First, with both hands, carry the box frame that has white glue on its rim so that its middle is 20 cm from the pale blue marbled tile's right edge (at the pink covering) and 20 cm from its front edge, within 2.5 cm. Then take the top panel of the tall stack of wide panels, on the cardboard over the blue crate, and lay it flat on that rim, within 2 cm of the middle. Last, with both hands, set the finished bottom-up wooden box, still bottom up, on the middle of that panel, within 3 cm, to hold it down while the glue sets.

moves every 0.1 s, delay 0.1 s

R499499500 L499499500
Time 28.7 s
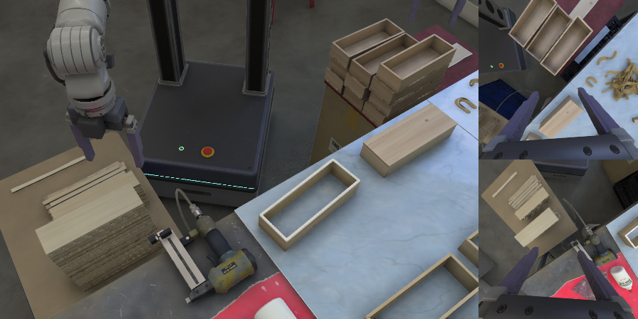C553 R444663377500600500599500484080e441601402 L611663478500600500599500483080e590601492

R501499499499498500500 L495499497499499500500
R503499498498495500500 L490499492498499500500
R506499496496491500500 L481499484496497500500
R509499494494488500500 L473498477494496501500
R514498491492484500500 L466498471493495501500
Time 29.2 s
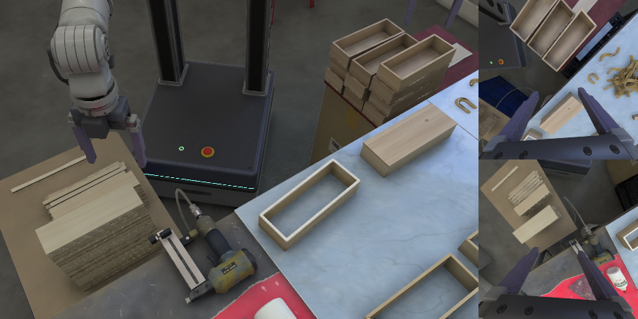C553 R446663376500600496600500493080e443601403 L606663473500600496599500487080e585601490

R518498490492482500500 L462497467491494501500
R521497489491480500500 L461497464491494501500
R524496490491480499500 L460496463490494501500
R527496491490480498500 L461495463490494501500
R529495492491480497500 L462495464490493500500
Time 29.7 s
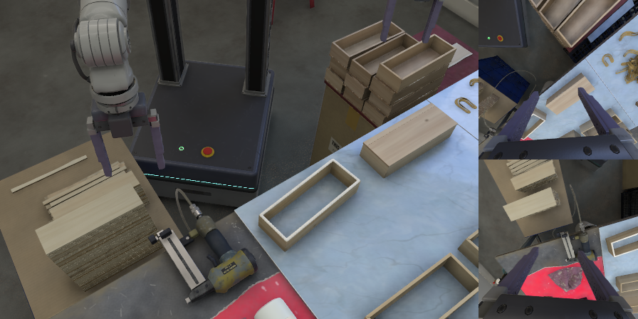C553 R457662371504598482597500524080e450601407 L588662457500598482600500496080e570601486

R530494494491480497500 L463494464490493500500
R533494496491480496500 L464494464491494500500
R535493498492480495500 L464493464490494500500
R537493499492480495500 L465492465490494500500
R538492501492480495500 L466492465490494500500
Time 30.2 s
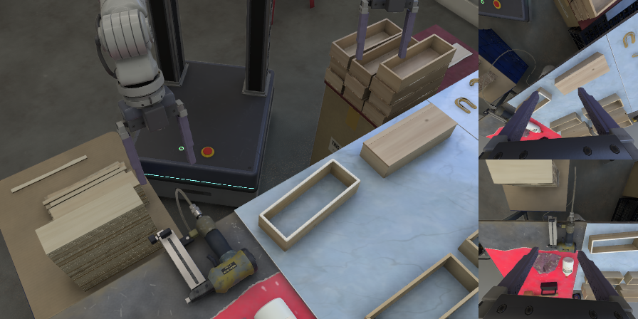C553 R472660369517595473585500553080e456601411 L571660440503595468600500507080e555601481

R540491504492480494500 L467491465491494500500
R540491507493481493500 L468491465491494499500
R541491509494481493500 L469490465490494499500
R542490512494480493500 L470489465490494499500
R543489514494480492500 L470489466490494499500
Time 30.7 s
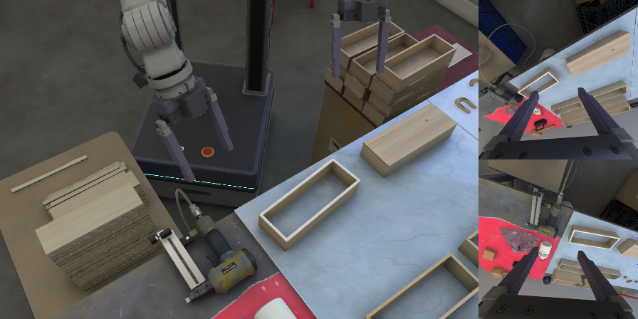C553 R489657371533590471566500575080e461601414 L558657425507590456599500516080e544601476

R540489516495481492500 L472489470491494498500
R535490516496483493500 L474489475492494498500
R528491515497486494500 L479491480493495499500
R521493512498489495500 L484493485495497499500
R513495508499493497500 L491495490
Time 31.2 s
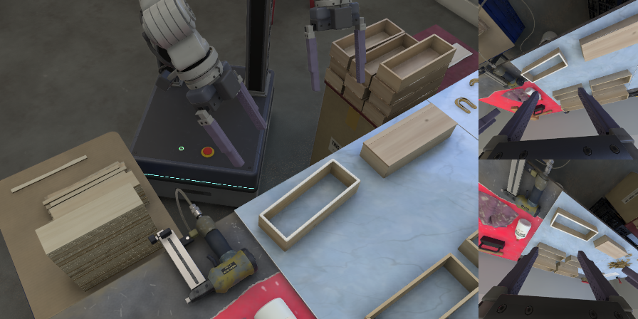C553 R507652379551583477542500591080e467601417 L546652412514583446597500525080e530601471

hold
L498498499499500500500
hold
hold
hold
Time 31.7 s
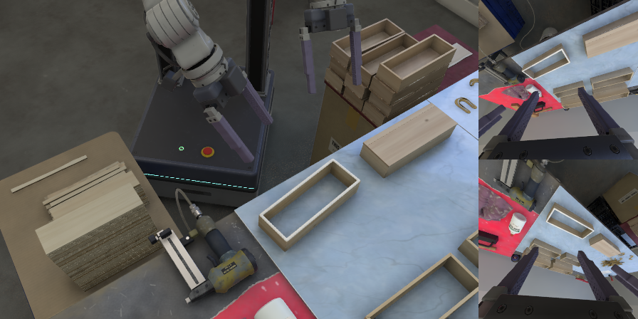C553 R509652380553582478539500592080e468601417 L545652411514582444597500525080e529601470

hold
hold
L500499501
R499498501
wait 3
R499499500
R499502500 L499502500
R499507500e500508501 L499507500e500508500
R500513501e500514501 L499513500e500514500
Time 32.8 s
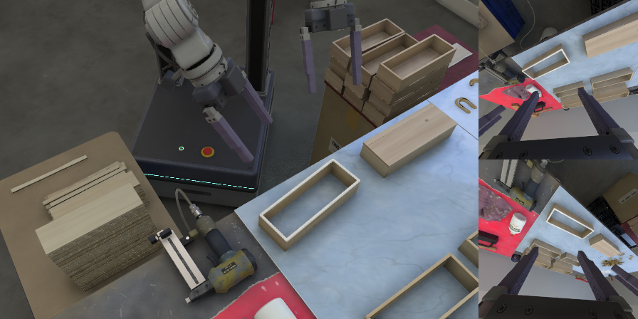C553 R508652380553582478539500592080e468602417 L545652411514582444597500525080e529602470

R500519501e500520501 L499519501e500520500
R500524501e501523500 L500525501e500523499
R499529500e502526499 L500530501e501526497
R499532500e504526498 L500532500e501526495
R500530500e503526499 L499530500e500526497
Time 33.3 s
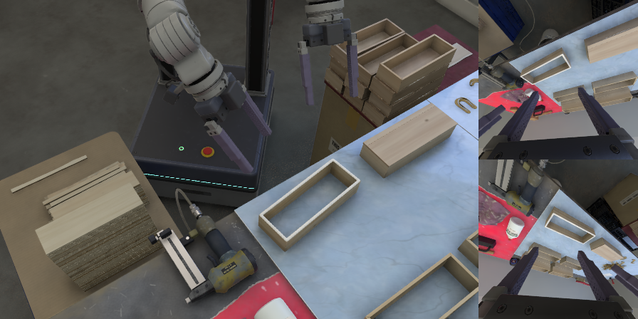C553 R508663380552582478539500592080e468612417 L545663411514582445597500525080e529612470

R500529500e502526500 L499529500e500526498
R500528500e500526500 L499528500e500526499
R499529500e501526500 L500530500e500526498
R499529501e500526501 L500529500e500526499
R499529501e500526501 L500529501e500526499
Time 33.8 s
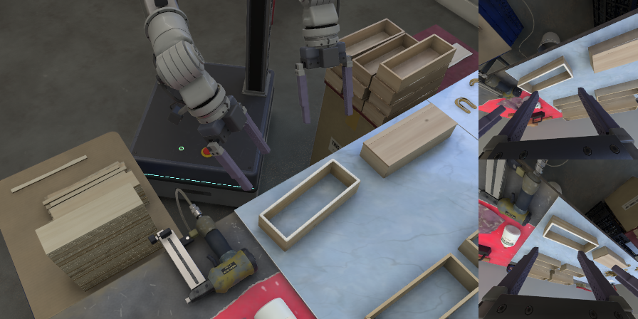C553 R509674380551583478539500592080e469622417 L545674411514583446597500525080e529622469

R500528501e500526501 L499528501e500526500
R500529500e501526500 L499530501e500526499
R499529500e500526500 L499529500e500526499
R499529500e500526500 L499529500e500526498
R499529500e500526501 L500529500e500526499
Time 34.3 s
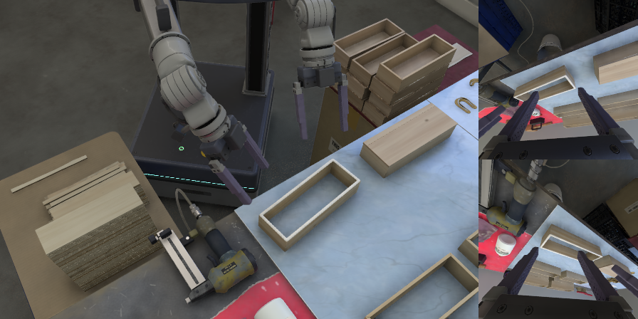C553 R509687380551583478539500592080e469635417 L545687411514583446597500525080e529635469

R500527500e500526501 L500528500e500526500
R500528500e500526501 L500529500e500526499
R499528501e500526501 L499528501e500526500
R499527501e499526501 L499527501e499526501
R499523501499500498500e497526502 L499524501e499526503
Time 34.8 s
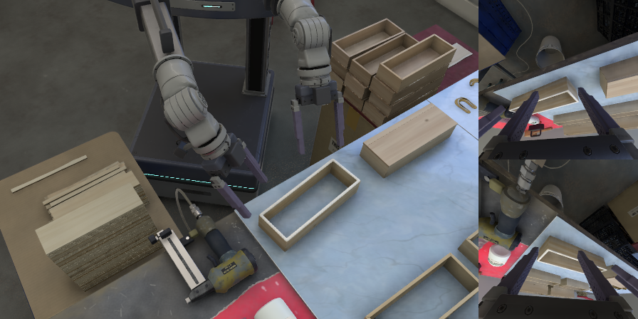C553 R508701380551583478539500592080e468650417 L545701411514583446597500525080e529650470

R500518500e497521502 L500518500e499521502
R499511500e499513501 L500511500e500513501
hold
hold
hold
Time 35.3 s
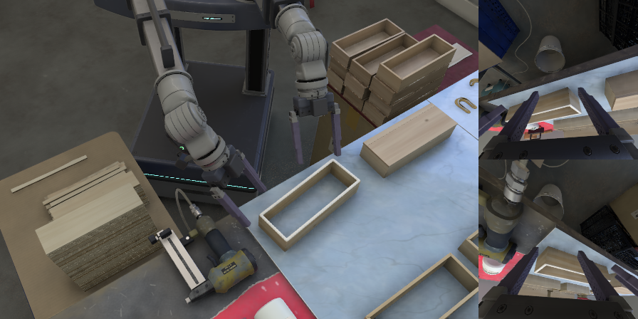C553 R508707380553582478539500592080e468656418 L545707411514582444597500525080e529656470

R503498497 L501499496
R508499494 L504499491
R514499489 L507499484
R517499488500501500500 L508499480
R516499492 L505499481
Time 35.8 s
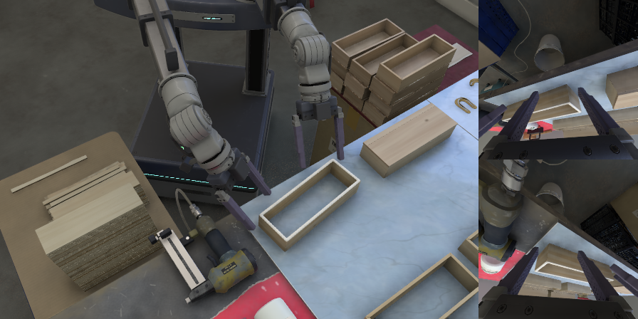C553 R512707377553582478539500592080e470656415 L547707407514582444597500525080e530656467

R512499497 L500499486
R507499501
R503498501 L498498498
hold
hold
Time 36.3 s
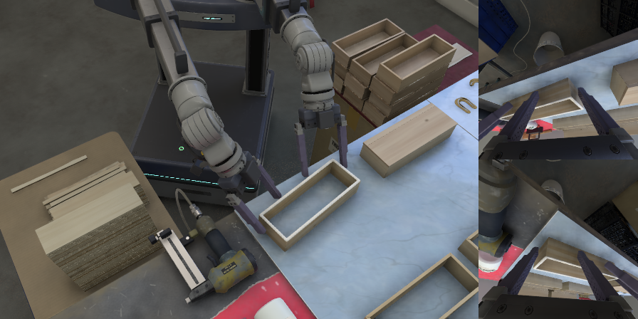C553 R516707376553582477540500592080e475656414 L548707402515582444597500525080e532656462

hold
R502499503500500500483 L496499497500500500483
R505499505 L494499495
R505499505 L494499495
hold
hold
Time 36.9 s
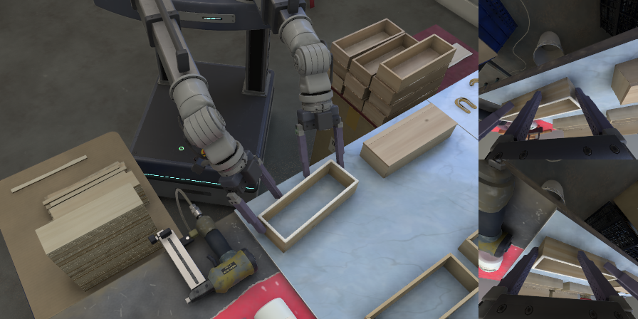C553 R516707375552582475542501591076e475656414 L547707402516582445597499526066e531656461

R506499507501497499500
R508498507
hold
L494498495499501501507
hold
R508498508501498499506
hold
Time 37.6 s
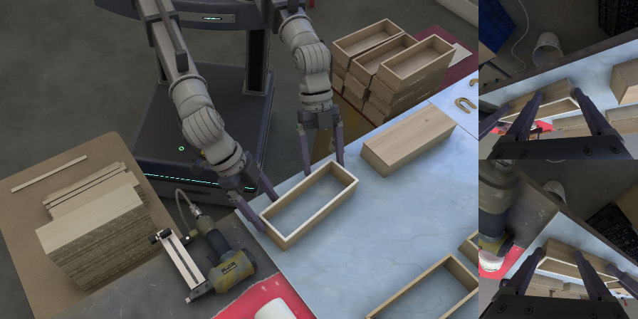C553 R516707375551582475541502591067e475656414 L547707402516582445597498526067e531656461

L494498495499501502500
R508498507502498498500
hold
hold
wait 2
R508493508e504495502 L493494495e499495497
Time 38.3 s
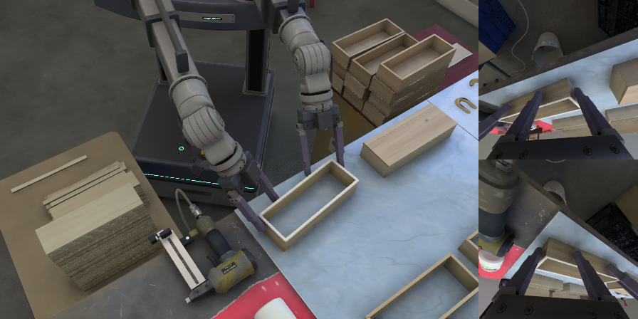C553 R516707375551582475541502591066e475656414 L547707402516582445596498526067e531656461

R508487508e504489502 L493487495e499489497
R508482508e504484502 L494482495e499484497
R508484508e504486502 L494483495e499486498
R508490507
hold
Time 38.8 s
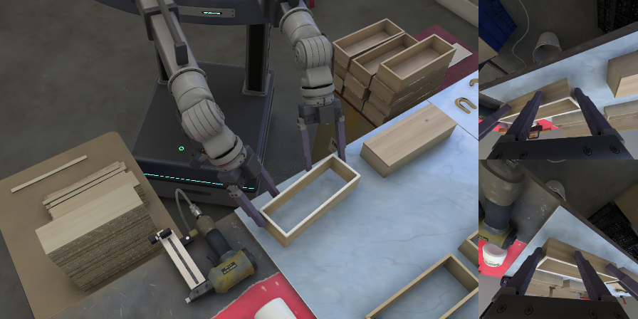C553 R516702375551582475541502591066e475651414 L547702402516582446596498526067e531651461

hold
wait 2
R515498505 L501497492
R523498501502500498500 L509497487499502502500
R534498495 L521498481499503502500
R542498491502501498500 L530498477
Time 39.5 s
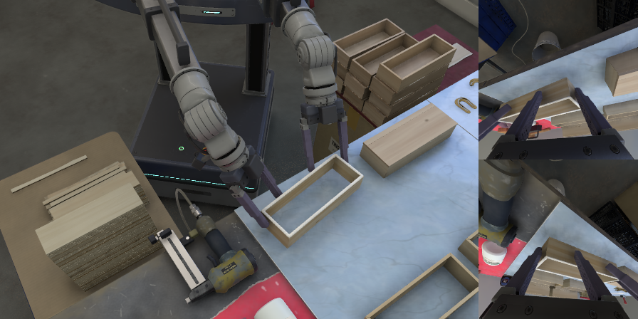C553 R519702374551582475542502591066e479651412 L551702401516582446597498525067e535651458

R551498488 L538497474498503501500
R555498486501501498500 L542497472498504501500
R553498487501501498500 L541497472
R549498489501501498500 L536497474499504501500
R540497493 L526497479
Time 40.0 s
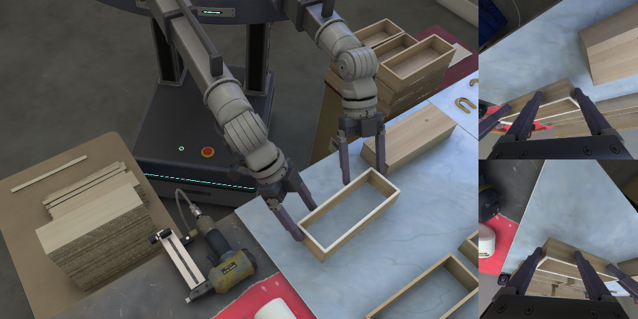C553 R538702365550582473545502589066e497651404 L571702391513582445598499522066e554651447

R531497497 L516497484
R521497502502499498500 L506497490
hold
L494497495
R508497507
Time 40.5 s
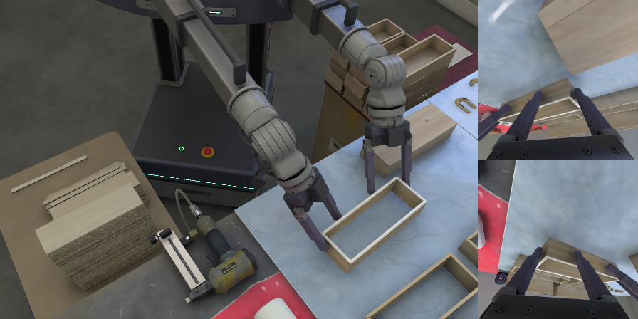C553 R546702362550582473546502589066e503651401 L579702387513582445598498520066e559651444

hold
R508500507 L493499495
R508505507e504508503 L493505496e498508498
R508511507e504514503 L493511496e498514499
R508513507e504516503 L493513496e498516499
R508508507e504511503 L492508496e498511499
hold
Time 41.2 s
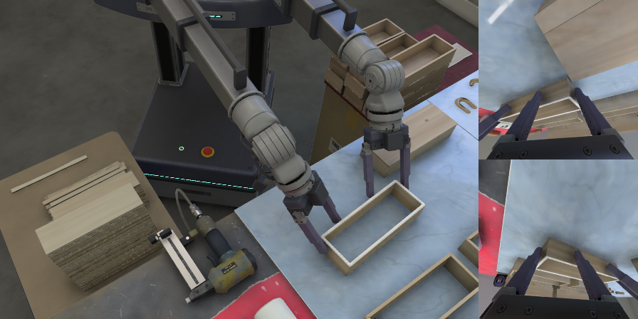C553 R546706362550582473546502589066e503654401 L579706387513582445598498521066e559654444

L492498496
hold
hold
R504498504501499498514 L497498499499502502514
R499498501 L501498502
R497498500 L502498504
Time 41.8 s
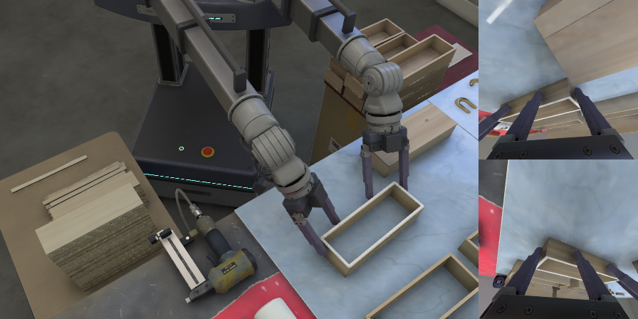C553 R546707362550582473546502589066e503655401 L579707387513582445598498520066e559655444

R494498499 L502498505499500501500
R494494500499500496500 L501494505496500500500
R496490500497500493500 L500489503493500499500
R498483500495500489500 L499483502488500498500
R498477500493500486500 L498477501485500497500
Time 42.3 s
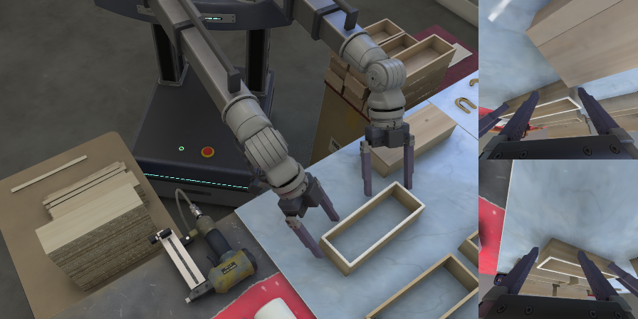C553 R544705362555579472545500589080e498656402 L580705389512579440598500519080e560656450

R494470501491501483500 L494470501482501496500
R487467503491503483500 L486467502481503496500
R470474505493507487500 L467474505486506497500
R452485507496511493500 L448485507492510499500
R441494509498513498500 L435494507497513500500
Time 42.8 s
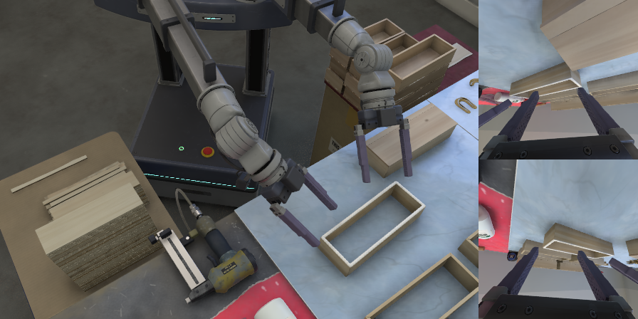C553 R538694362569561460550500587080e483656412 L573694390512561422599500515080e552656462

R437497509499514499500 L432497507499514500500
R437498509500515500500 L432498506500514500500
R436499509500515500500 L432499506500514500500
R436499509500515500500 L433499505500515500500
R436499509500515500500 L433499505500515500500
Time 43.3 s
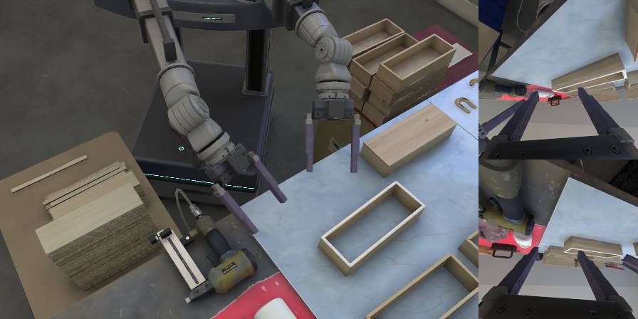C553 R509693367559559445568500573080e463656426 L542693393494560420600500493080e535656466

R436499509500515500500 L433498504500515500500
R435500510500515500500 L432499503500515501500
R434500509500515500500 L432499503500515501500
R434500509500515500500 L433499502500515501500
R434499509500516500500 L433499501500515500500
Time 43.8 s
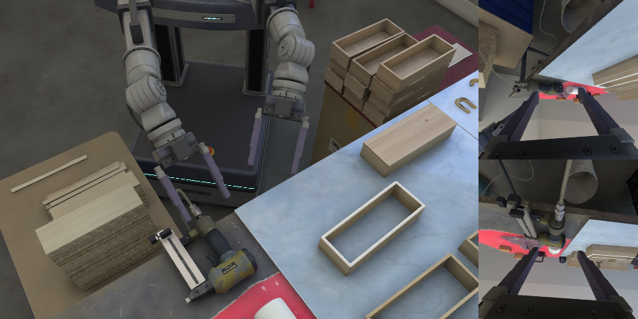C553 R479693371544559433584500555080e445656439 L510693394476560424595500470080e520656467

R434499510500516500500 L433499500500515500500
R434499510500516500500 L434499500500515500500
R433500510500515501500 L434498499500515500500
R433500509500516501500 L434498498500515500500
R433500509500516500500 L435499497500515500500
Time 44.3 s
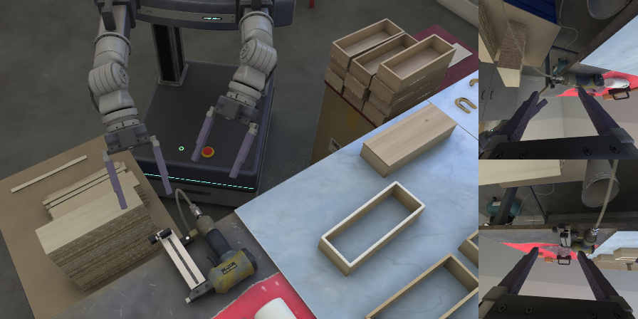C553 R448693375526559424594500533080e429656449 L480693394459560431586499448080e504656461

R434500509501516500500 L437504497503515499500
R435501510501515500500 L438510496505515497500
R441502509502514501500 L443518496509514493500
R446503508502513501500 L449524496511512489500
R452504506503511501500 L455527496513511487500
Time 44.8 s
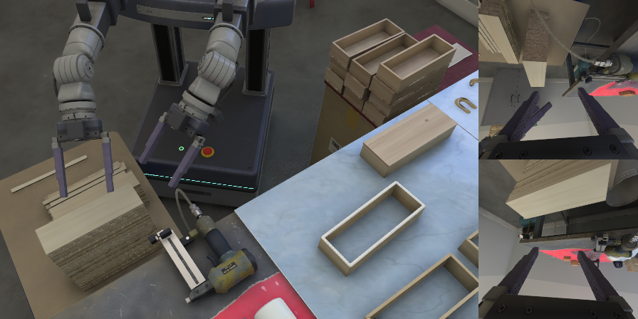C553 R419694380508561421600500509080e415656454 L451698392448567447571500430080e487656448

R456505506503510500500 L459527496513510485500
R460505506504509500500 L463526496514509485500
R463505506504509500500 L467524496513508484500
R468504505503508500500 L471520496512507485500
R473504504503507500500 L475516497510506487500
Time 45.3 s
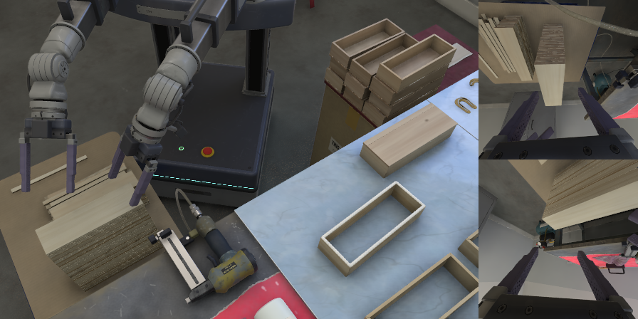C553 R401696382497564424600500495080e407656455 L435709391459585468561500421080e469656434

R480502503502505500500 L481511498508505490500
R486501502502504500500 L487507498505503492500
R493500501 L494503499503502496500
hold
R500499501
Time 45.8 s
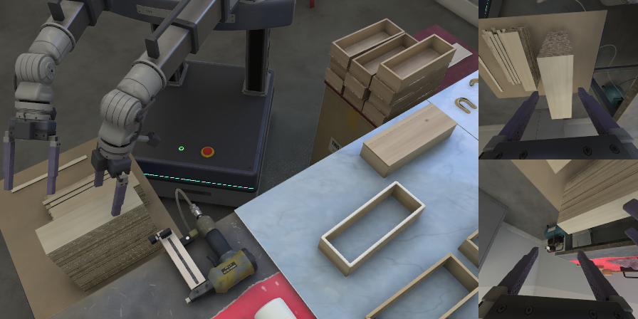C553 R392698383491567426599500487080e402656454 L426715389472594481555500417080e454656424

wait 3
L500499500
R501498500
hold
hold
R501499500
hold
hold
